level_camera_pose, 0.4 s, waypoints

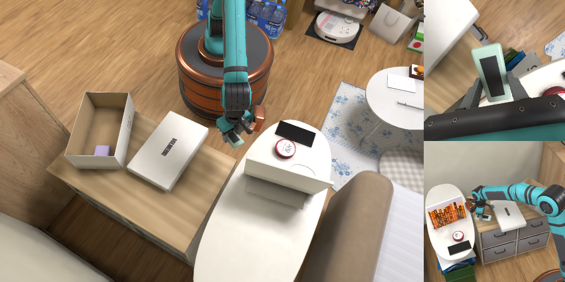R 75 874 539, 1 100 0, 84 0 54, 49. Camera 1580, 0 86 51, 100 0 0
R519718385501600500584500554049

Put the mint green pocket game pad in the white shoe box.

R478719394500600500593500538039
